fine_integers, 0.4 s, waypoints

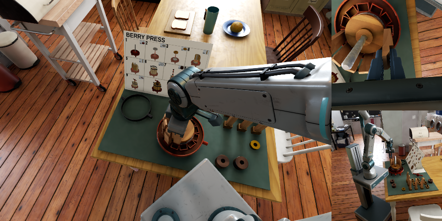R 128 340 264, 0 0 -100, -86 -51 0, 10. Base. Head 52 61. Camera -37 202 764, 30 39 -87, 79 -61 0
12834,33953,26438,27286,-15540,-19,959,0,0,0,9114,10622

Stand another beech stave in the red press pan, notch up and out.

12081,34053,23044,27167,-15683,-57,0,14,1,0,9109,10620
